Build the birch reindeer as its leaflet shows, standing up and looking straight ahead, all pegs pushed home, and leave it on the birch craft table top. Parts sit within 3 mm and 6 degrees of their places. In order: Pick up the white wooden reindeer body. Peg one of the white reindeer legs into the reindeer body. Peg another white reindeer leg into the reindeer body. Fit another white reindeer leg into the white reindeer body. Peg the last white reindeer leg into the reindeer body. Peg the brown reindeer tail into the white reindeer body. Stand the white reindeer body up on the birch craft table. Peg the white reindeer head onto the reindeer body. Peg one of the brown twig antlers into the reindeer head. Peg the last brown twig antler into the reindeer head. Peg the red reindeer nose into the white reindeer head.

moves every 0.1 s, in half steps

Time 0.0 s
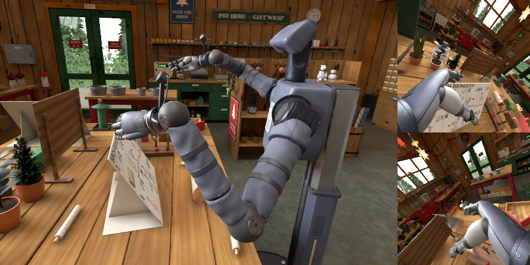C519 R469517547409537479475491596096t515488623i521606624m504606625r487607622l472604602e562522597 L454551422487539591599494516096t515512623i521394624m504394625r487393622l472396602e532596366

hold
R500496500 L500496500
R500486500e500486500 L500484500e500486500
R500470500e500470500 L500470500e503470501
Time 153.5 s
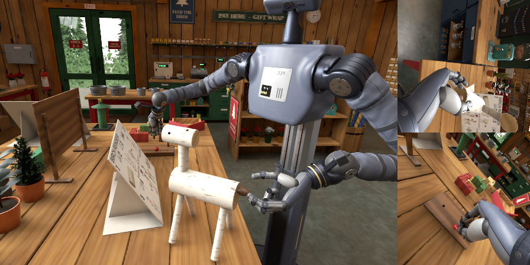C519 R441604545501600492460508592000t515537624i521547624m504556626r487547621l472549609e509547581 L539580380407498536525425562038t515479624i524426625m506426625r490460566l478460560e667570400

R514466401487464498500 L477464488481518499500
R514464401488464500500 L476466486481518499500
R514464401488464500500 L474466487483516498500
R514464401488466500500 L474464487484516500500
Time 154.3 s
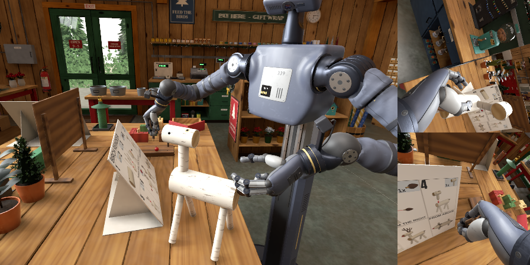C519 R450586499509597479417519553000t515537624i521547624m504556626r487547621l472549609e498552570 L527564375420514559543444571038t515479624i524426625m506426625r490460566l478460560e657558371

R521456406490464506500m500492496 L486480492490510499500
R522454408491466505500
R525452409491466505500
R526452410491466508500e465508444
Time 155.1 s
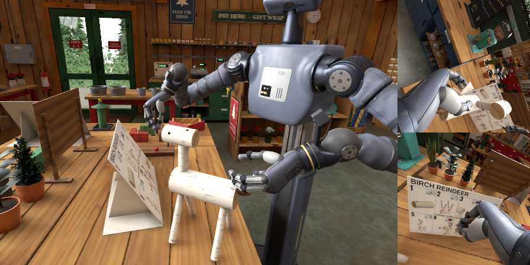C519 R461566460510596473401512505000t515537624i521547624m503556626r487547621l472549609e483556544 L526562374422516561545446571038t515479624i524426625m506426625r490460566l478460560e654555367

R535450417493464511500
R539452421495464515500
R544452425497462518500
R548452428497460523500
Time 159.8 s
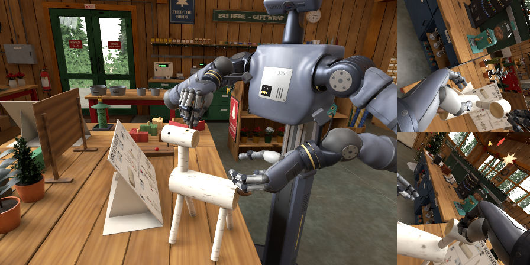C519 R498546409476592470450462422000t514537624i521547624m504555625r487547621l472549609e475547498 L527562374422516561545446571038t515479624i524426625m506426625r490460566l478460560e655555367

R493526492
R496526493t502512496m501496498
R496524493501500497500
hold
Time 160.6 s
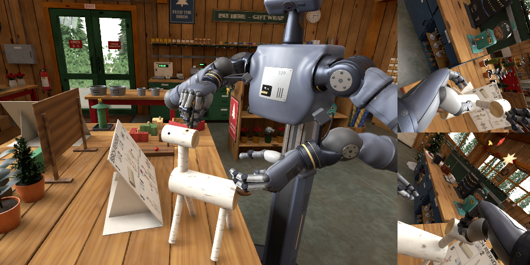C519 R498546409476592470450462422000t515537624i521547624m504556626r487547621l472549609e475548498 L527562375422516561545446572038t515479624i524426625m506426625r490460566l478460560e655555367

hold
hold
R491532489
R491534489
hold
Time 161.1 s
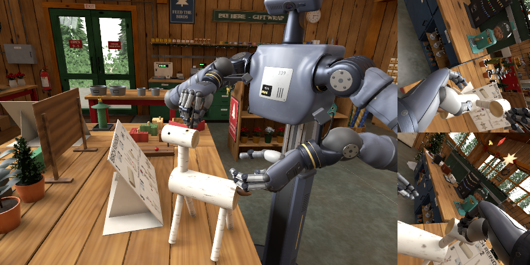C519 R498547409476593471450462422000t515538624i521547624m504556626r487547621l472549609e475548498 L527562375422516561545446572038t515479624i524426625m506426625r490460566l478460560e655555367

hold
hold
R491536489e502512515
R491538489
hold
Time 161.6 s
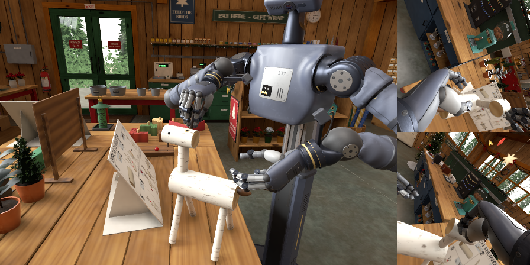C519 R498547409476592471450462422000t515537624i521547624m504556626r487547621l472549609e475547498 L527562375422516561545446572038t515479624i524426625m506426625r490460566l478460560e655555367

hold
hold
R490538487501500497500
R490536487505502497500
R490536487508502498500
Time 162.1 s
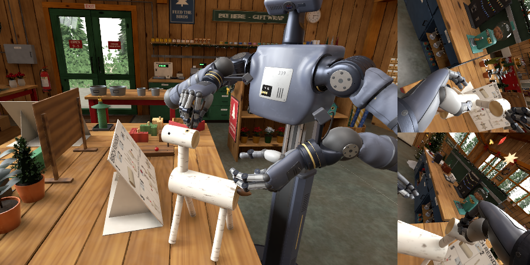C519 R498547409476593472449463422000t515538624i521547624m504556626r487547621l472549609e475547497 L527562375422516561545447572038t515479624i524426625m506426625r490460566l478460560e655555367

R490534487506502499500
R491534489505502497500
R491532489507502496500
hold
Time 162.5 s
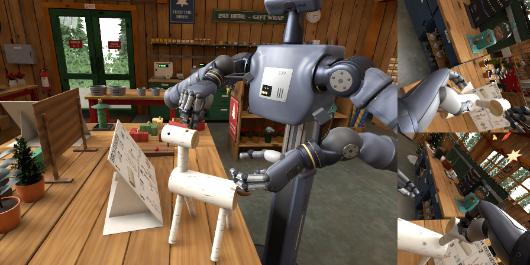C519 R498547408476594478448468421000t515538624i521547625m504557626r487547621l472549609e475545494 L527562375422516561545446572038t515479624i524426625m506426625r490460566l478460560e655555367

R490532492502500499500
hold
hold
R494522494t502520492i498490496m500491497
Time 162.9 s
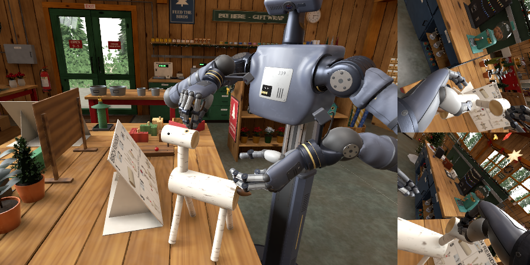C519 R498547408475594478448468421000t515538624i521547625m504557626r487547621l472549609e475545494 L527562375422516561545446572038t515479624i524426625m506426625r490460566l478460560e655555367

R496514498t504533483i497483491m501487494
R499504498500500500500t506538478i497479488m501485493
R500498500498500501500t504530485i499484492m501488495
R500496500t501510496i499496498m500496498
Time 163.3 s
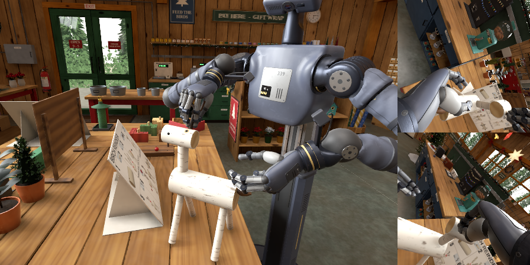C519 R498547408475595479448469420000t515539623i521546624m504557626r487547621l472549609e475545493 L526562374422516561545446571038t515479624i524426625m506426625r490460566l478460560e654555367

Rt500499500i499502501m500501500r500501500l500501500
Rt500498500i500503501m500502500r500503500l500503500
Rt500498500i500503500m500503500r500503500
R500502500i500502500
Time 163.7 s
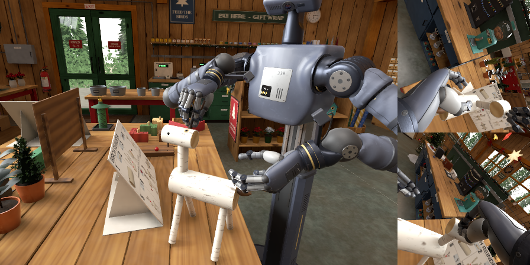C519 R498546408475594478448468420003t515535624i520548625m504560626r487550621l472552609e475545493 L527562374422516561545446571038t515479624i524426625m506426625r490460566l478460560e654555367

Rm500501500l500501500
Ri500508502m500499500r500503500l500503500
Rt500498500i500509501m500501500r500505500l500505500
Ri500504500r500505500l500505500
Ri500504499
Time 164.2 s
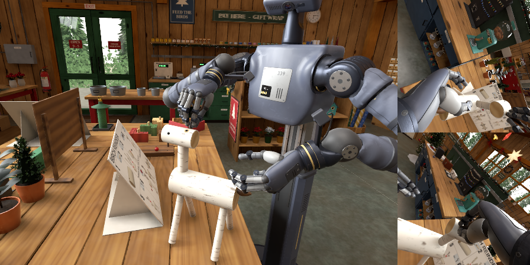C519 R498546408475594478448468421008t514534624i520553625m504561626r487555621l473556609e475545493 L527562374422516561545446571038t515479624i524426625m506426625r490460566l478460560e654555367

Rt501501500i500507500m500500499r500506500l500507500
Rt501498500i501509500m500502499r500508500l500507500
Ri501507500l500507500
hold
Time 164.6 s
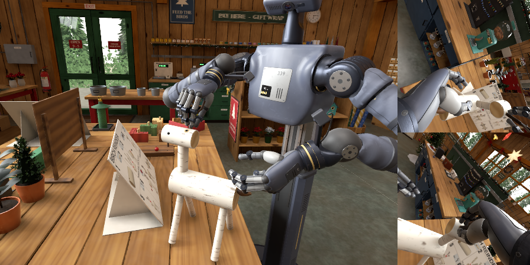C519 R498546408475594478448468421014t515532624i521561625m504563625r487562621l473564609e475545493 L527562374422516561545446571038t515479624i524426625m506426625r490460566l478460560e655555367

hold
Rt500497501i500503501m500502500r500503501l500503500
hold
hold
Rt500499500i500501500
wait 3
R502494503498500501500
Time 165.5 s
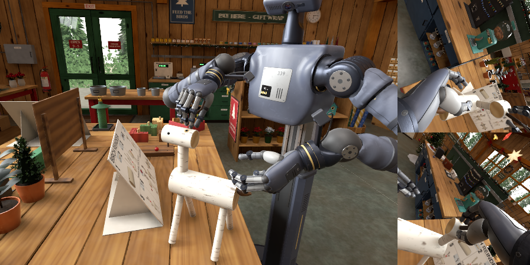C519 R498546408475594478448468421022t515529625i521565626m504565625r487566622l473568609e475545493 L527562374422516561545446571038t515479624i524426625m506426625r490460566l478460560e655555367

R502488508494500501500
R501488509487498505500
R502492511482496506500
R502494511481494507500
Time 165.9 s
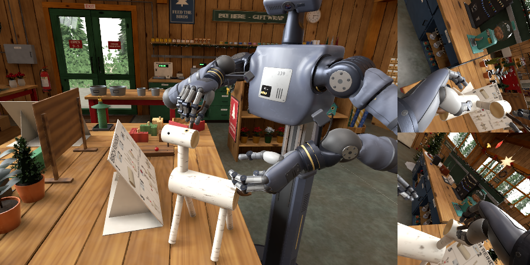C519 R499544410473591468451458423022t515529625i521565626m504565625r487566622l473568609e475546497 L527562374422516561545446571038t515479624i524426625m506426625r490460566l478460560e655555367

R501494509479494508500
R501496509481496507500
R500498507485496506500
R500500504490498503500
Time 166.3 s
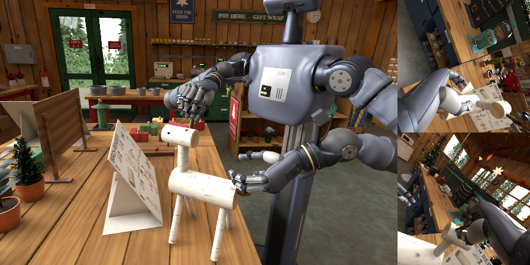C519 R499543411470584456456446428022t515529625i521565626m504565625r487566622l473568609e475550505 L526562374422516561545446571038t515479624i524426625m506426625r490460566l478460560e655555367

hold
R500502500500500500500
hold
R500500500
hold
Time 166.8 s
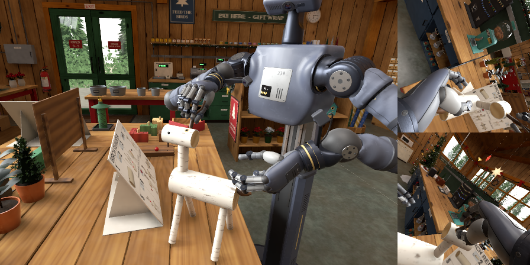C519 R499543411470584455456446428022t515529625i521565626m504565625r487566622l473568609e475550505 L527562374422516561545446571038t515479624i524426625m506426625r490460566l478460560e655555367

Rt500501500i500499500r500497500l500497500
R499502503498498501500t500506499i500496499m500498500
R500502504499496503500t500503500i500497500m500497500
R501502506499494503500t500504499i500497499m500498499
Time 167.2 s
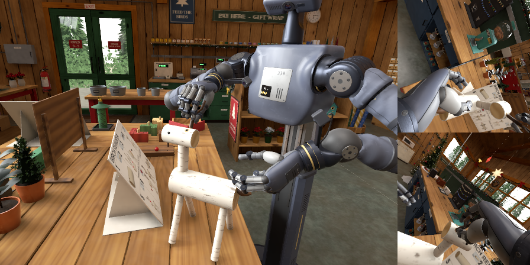C519 R499543412470584454458445427015t515532624i521562625m504563625r487563622l473565609e475550507 L527562374422516561545446571038t515479624i524426625m506426625r490460566l478460560e655555367

R500502504498494501500t500499500i500500501m500499500e494496522
Ri500501500
R499500503i500501500
hold
Rt500504500i500495500m500495500r500494500l500495500
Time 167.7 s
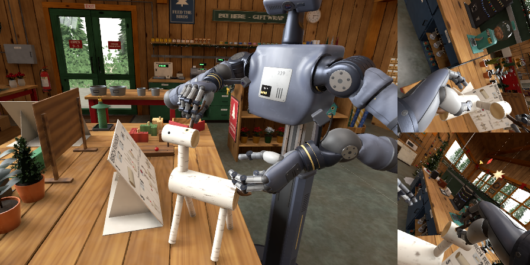C519 R499543412471583453460445427016t515531624i521562625m504563625r487563622l473565609e474549509 L527562374422516561545446571038t515479624i524426625m506426625r490460566l478460560e655555367

R500500500498500501500i500496500
Rt500504500i500495500m500494500r501494500l500495500
Rt500499500i500495500m500494500r501494499l500494500
Ri500495500m500494500r500494500l500495500
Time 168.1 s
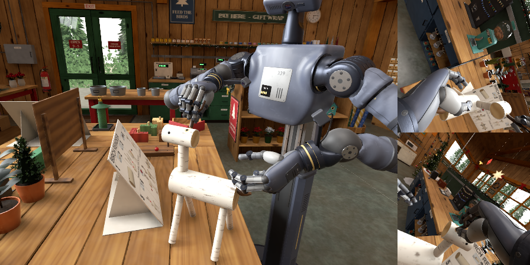C519 R499543412470583453460444427008t515534624i521557626m504556626r488556622l473559609e474550509 L527562374422516561545446571038t515479624i524426625m506426625r490460566l478460560e655555367

Ri500495500m500495500r500495500l500494500
Rt500503499i500499499m500499499r500496500l500494500
Rt500508498i500498498m500498498
Rt500509498
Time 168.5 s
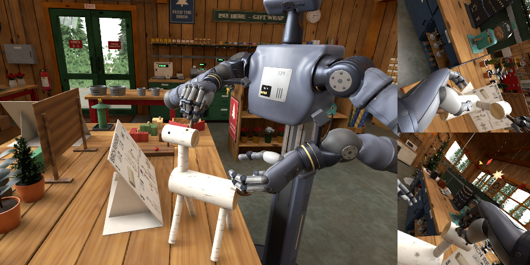C519 R499543412470583453460444427004t515534624i521552624m504554626r488550622l472551610e474550509 L526562374422516561545446571038t515479624i524426625m506426625r490460566l478460560e655555367

Rt500504499
Ri500500501
Rt500504499
Rt500503499
Rt500504499m501497499r500499500
hold
R500500500500500500500
R499500498502500499500
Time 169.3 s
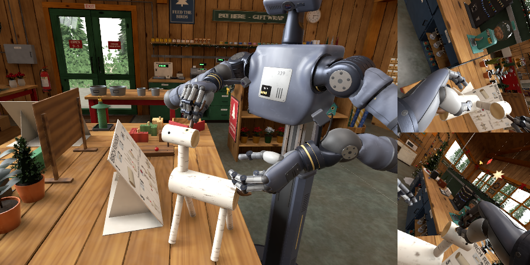C519 R499543412470583453460445427004t516535624i521552625m504554626r488549622l473551610e474549509 L526562374422516561545446571038t515479624i524426625m506426625r490460566l478460560e655555367

R498500497502500499500t499505499i500499499
R498498497503500501500t500506498i500498499m500496498
R501498497503500501500t500508498
hold
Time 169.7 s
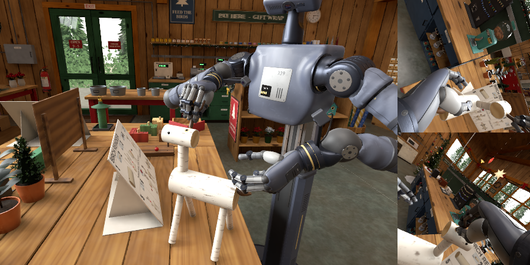C519 R499543411471585455460447426003t516535624i521551624m504554626r488548622l473551610e474549508 L527562374422516561545446571038t515479624i524426625m506426625r490460566l478460560e655555367

hold
hold
R499498498503500498500
R498498497506498499500
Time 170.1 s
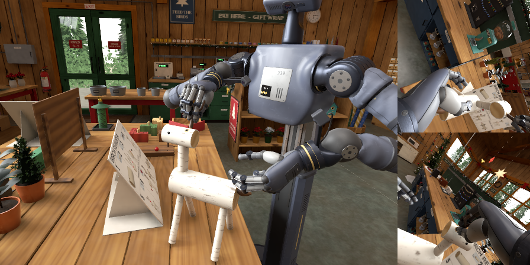C519 R498543411471585456459448425002t516536624i521551624m504554626r488548622l473551610e474548507 L527562374422516561545446571038t515479624i524426625m506426625r490460566l478460560e655555367

R498498497506498499500
R499498498506498499500
hold
R501500502502500499500
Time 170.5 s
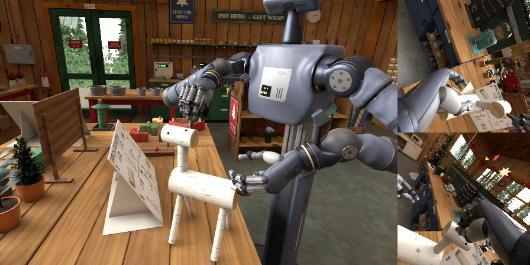C519 R498543411472587460460452422002t516536624i521551624m504554626r488548622l473551610e473547506 L526562374422516561545446571038t515479624i524426625m506426625r490460566l478460560e655555367

hold
R500500500
Rt498506498i499498500m501495498r500499500l500499500
R499500498504498500500
